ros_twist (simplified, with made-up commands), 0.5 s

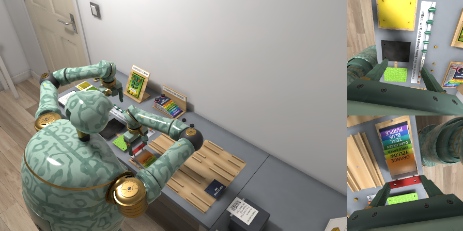R 384 48 77, 0 -1 -100, -100 0 0, 80. L 463 306 161, 1 0 -100, 99 -16 1, 88. Base. Camera -183 -674 1096, 56 49 -67, 66 -75 0

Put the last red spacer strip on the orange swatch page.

right_twist: {linear: {x: -0.001, y: 0.002, z: -0.021}, angular: {x: 0.00, y: 0.00, z: 0.00}}
right_gripper: {position: 0.075}
left_twist: {linear: {x: 0.000, y: 0.000, z: 0.000}, angular: {x: 0.00, y: 0.00, z: 0.00}}
left_gripper: {position: 0.088}
cmd_vel: {linear: {x: 0.000, y: 0.000}, angular: {z: 0.000}}
